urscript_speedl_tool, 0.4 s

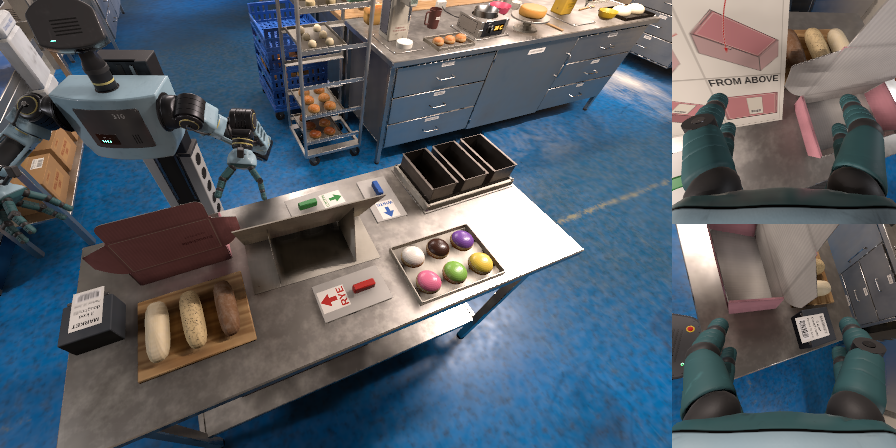R -736 629 497, 69 67 -25, 8 -42 -90, 112, tips 19 -66 131, 19 66 131, -19 66 131, -19 -66 131. L -268 664 639, -2 66 -75, -98 -17 -13, 112, tips 19 66 131, 19 -66 131, -19 -66 131, -19 66 131. Base. Camera 863, 2 78 63, 100 -2 0

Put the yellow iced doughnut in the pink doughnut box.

speedl(in_tool([-0.013, 0.000, -0.002, -0.09, -0.04, 0.18]), a=5) # right
rq_move(46) # right
set_thumb([0.000, 0.030, 0.000]) # right
set_index([0.000, -0.030, 0.000]) # right
set_middle([0.000, -0.030, 0.000]) # right
set_ring([0.000, 0.030, 0.000]) # right
speedl(in_tool([0.005, -0.048, -0.004, 0.15, -0.05, -0.11]), a=5) # left
rq_move(45) # left
set_thumb([0.000, -0.030, 0.000]) # left
set_index([0.000, 0.030, 0.000]) # left
set_middle([0.000, 0.030, 0.000]) # left
set_ring([0.000, -0.030, 0.000]) # left
set_base([0.000, 0.000, 0.000])
